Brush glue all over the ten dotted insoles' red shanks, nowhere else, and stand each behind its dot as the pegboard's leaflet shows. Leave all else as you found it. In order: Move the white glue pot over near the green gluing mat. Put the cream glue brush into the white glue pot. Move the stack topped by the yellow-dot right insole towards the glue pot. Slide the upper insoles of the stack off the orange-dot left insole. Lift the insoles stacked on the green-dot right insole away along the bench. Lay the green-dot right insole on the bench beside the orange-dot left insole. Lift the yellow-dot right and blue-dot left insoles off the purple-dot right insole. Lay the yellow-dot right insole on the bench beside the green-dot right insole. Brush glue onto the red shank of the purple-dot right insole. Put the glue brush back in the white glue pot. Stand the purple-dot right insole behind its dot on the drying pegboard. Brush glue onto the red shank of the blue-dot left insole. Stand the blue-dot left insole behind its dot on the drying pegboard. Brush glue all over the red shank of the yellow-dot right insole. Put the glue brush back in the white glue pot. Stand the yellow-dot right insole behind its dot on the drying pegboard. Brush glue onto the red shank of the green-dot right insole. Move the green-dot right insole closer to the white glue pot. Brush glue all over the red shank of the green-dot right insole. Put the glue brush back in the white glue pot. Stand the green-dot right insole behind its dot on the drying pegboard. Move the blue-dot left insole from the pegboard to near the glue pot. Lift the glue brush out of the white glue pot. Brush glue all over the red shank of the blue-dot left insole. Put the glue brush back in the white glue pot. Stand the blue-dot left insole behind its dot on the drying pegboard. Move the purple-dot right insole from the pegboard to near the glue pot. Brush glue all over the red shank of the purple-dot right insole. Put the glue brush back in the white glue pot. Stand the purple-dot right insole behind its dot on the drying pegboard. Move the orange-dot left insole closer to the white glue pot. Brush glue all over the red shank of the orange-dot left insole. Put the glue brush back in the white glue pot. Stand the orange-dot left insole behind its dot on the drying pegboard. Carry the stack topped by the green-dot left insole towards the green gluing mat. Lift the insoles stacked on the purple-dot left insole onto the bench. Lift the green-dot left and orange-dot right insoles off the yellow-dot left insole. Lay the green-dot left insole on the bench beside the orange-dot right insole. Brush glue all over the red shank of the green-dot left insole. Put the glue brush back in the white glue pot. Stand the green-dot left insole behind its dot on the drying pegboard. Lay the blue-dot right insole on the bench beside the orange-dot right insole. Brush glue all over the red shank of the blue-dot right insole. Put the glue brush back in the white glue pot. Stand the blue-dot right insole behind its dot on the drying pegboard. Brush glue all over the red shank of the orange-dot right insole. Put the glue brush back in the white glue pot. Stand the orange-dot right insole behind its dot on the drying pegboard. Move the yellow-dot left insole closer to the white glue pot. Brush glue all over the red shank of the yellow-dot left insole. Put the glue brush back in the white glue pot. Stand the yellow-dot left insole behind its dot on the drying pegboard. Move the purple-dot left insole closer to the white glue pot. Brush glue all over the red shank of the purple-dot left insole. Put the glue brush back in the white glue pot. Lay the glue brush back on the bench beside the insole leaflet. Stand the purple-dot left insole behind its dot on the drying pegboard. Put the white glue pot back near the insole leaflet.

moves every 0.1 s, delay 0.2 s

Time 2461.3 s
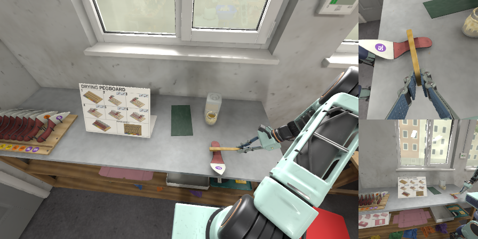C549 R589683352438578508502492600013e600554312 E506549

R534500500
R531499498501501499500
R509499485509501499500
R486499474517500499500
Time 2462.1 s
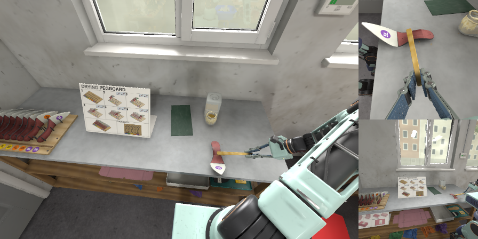C549 R598683345440577522503474597013e608552301 E506549

R490504489496500500500
R480508480493501499500
R475507486495500499500
R476503496
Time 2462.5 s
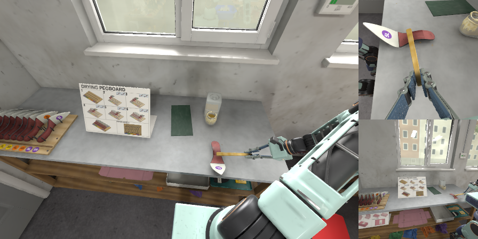C549 R596684343440577520502477597013e607552301 E506549

R486502501499500500500
R499502500
R512501499500500500500
R520500499
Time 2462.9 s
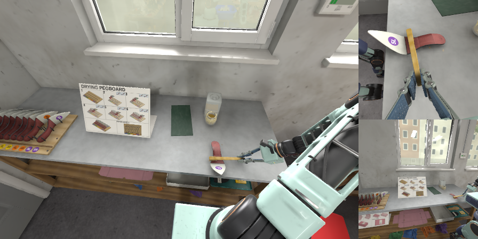C549 R588686339441579517502481598013e605550303 E506549

R523500499500500499500
R521500499
R504498500
R485497501
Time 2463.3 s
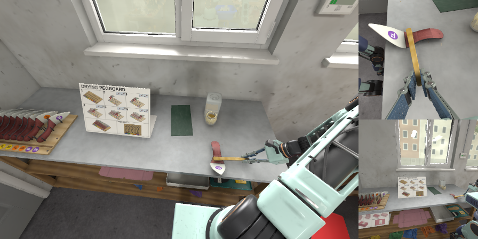C549 R595686339441579516502481598013e606551302 E506549

R474498501
R476500501
R486502501
R499502500500500500500
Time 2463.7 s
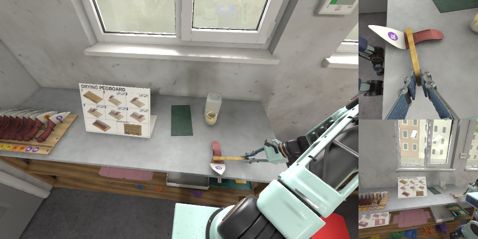C549 R591685339442580517502481598013e605549302 E506549

R511501499
R520501499500500499500
R524500499
R521500499
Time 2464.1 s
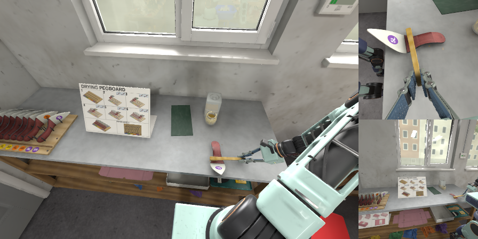C549 R590686339442580517503481598013e605549303 E506549

R503498500
R485497501
R475498501
R476500501
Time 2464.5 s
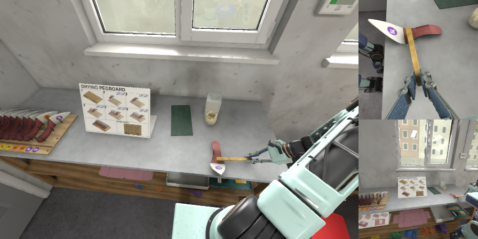C549 R596686339442580517502481598013e606551302 E506549

R486502501500500500500
R499502501
R511501500500500500500
R520500498500500499500
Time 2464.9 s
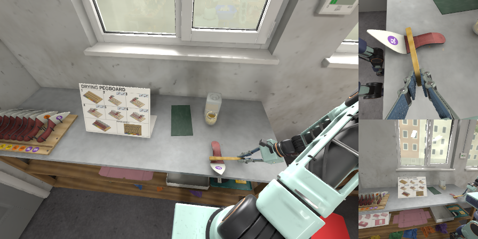C549 R587686339443581517502481598013e604548303 E506549

R524500498
R521500499
R503499500
R484497501500501499500
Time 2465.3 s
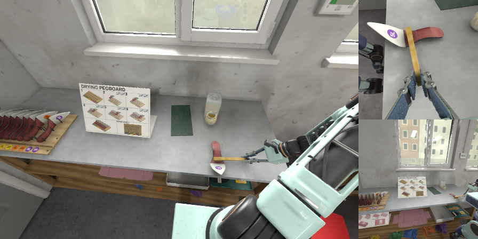C549 R595686339444581517502481598013e605550302 E506549

R475498501
R476500501
R486502501
R499502500
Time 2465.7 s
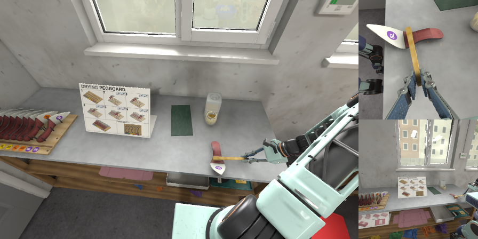C549 R592685339445581517503481598013e604548302 E506549

R511501499
R520501499500500499500
R524500499
R521499499
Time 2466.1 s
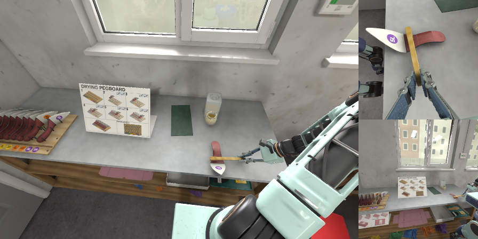C549 R590686339445581517503481598013e604548302 E506549

R504498500
R484497501
R475498502
R476501501
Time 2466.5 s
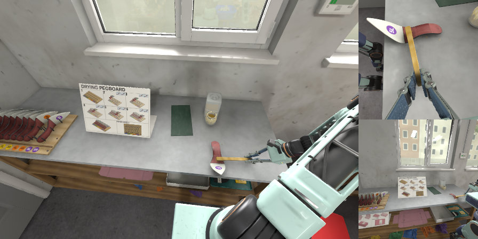C549 R596686339445582517503481598013e605549302 E506549

R486503501500500500500
R499502500
R511501499500500500500
R520500499
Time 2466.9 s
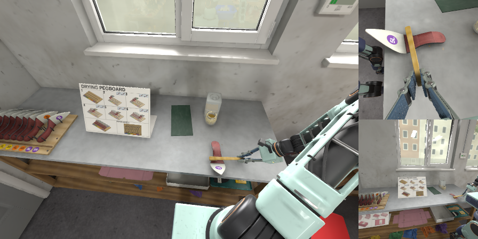C549 R587686339446582517502481598013e603547303 E506549

R524500499500500499500
R521500499
R504498500
R485497501
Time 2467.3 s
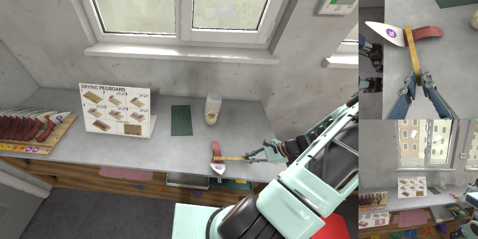C549 R595686339446583517502481598013e604548302 E506549

R474498501
R475500501
R486502501500500500500
R499502500
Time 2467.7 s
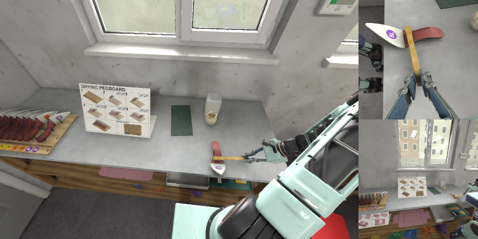C549 R591685339447583517502481598013e603546302 E506549

R511501499500500500500
R520500499500501499500
R524500499
R521500499
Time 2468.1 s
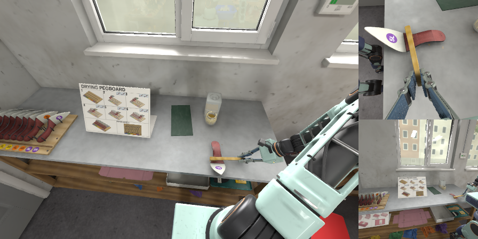C549 R589686339447583517502481598013e603546303 E506549

R504499500
R485497501
R475498501
R475500501
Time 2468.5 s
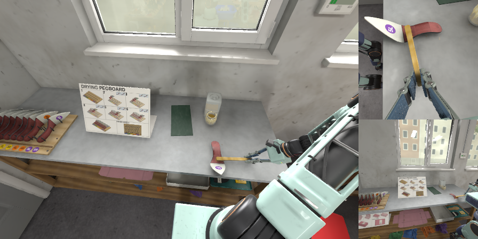C549 R596686339448583518503481598013e604548302 E506549

R486502501
R499502500500500499500
R511501499
R520500499
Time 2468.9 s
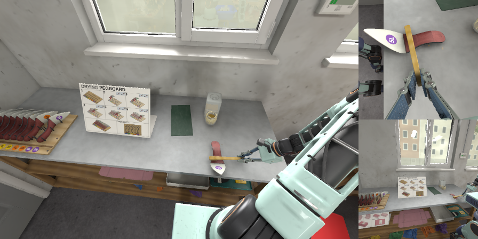C549 R587685339448584518503481598013e601545302 E506549

R523501497
R521500499500500499500
R511492514501500499500
R500484532500500500500
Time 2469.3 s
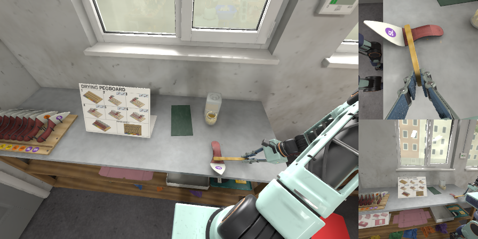C549 R594686339449584518503481598013e603547302 E506549

R495487543487500500500
R495494545475500501500
R496499530479500500500
R498500510
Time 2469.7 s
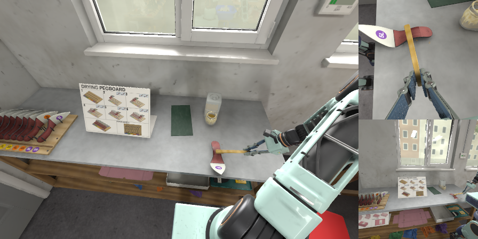C549 R596681351449585512503488599013e597548310 E506549

R500499499500501500500
hold
R501501500501500500500
R511503490507500501500
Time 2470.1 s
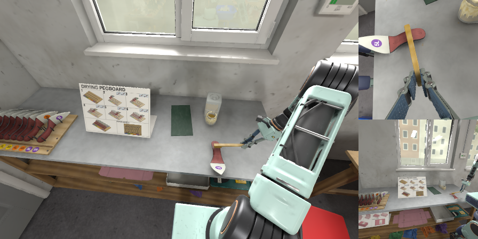C549 R595681358449586496503506600013e590554320 E506549

R520506480514500502500
R510505483512500502500
R492503495
R488503501
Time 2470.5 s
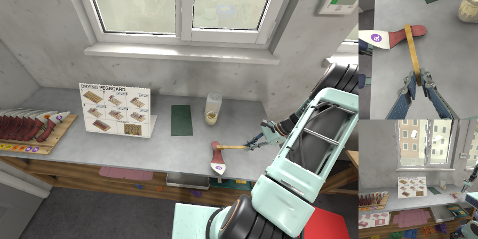C549 R599682355449586502503499600013e597553313 E506549

R498502500499500499500
R508501499
R511500500
R512500500500500499500
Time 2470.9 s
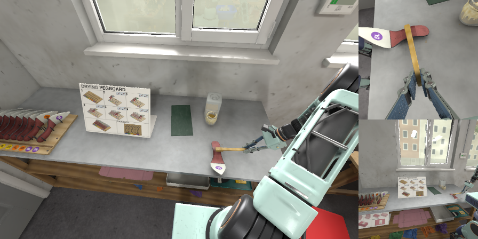C549 R598684352448585508503492600013e597551312 E506549

R512500499
R512500499
R510500499
R500498500
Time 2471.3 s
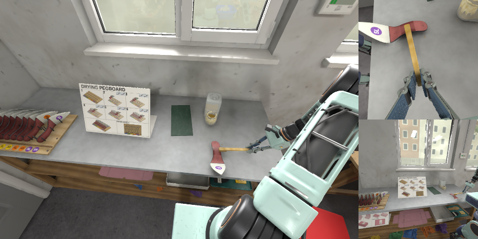C549 R603684352449585508503492600013e599553312 E506549

R487496501
R480498501
R480501501
R489502501
